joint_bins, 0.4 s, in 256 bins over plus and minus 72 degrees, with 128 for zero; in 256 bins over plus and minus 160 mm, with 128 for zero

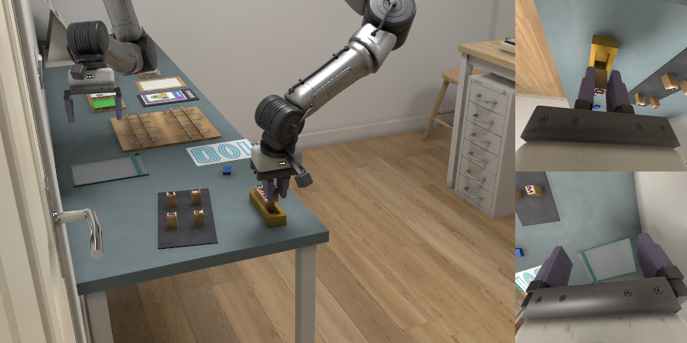R joints -18 -8 -8 134 -6 -99 162, 313 -158 191, 30 8 -95, 33 -94 2, 94. L joints 43 45 -80 89 68 -70 -109, 417 262 79, -19 -9 -98, 45 -89 0, 19. Torso joints 543. Base. Camera 1545 415 650, -89 -15 -42, -15 99 -2

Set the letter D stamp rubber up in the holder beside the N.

128 128 128 128 128 128 128 255 126 125 127 123 126 132 126 35 128 128 128 128
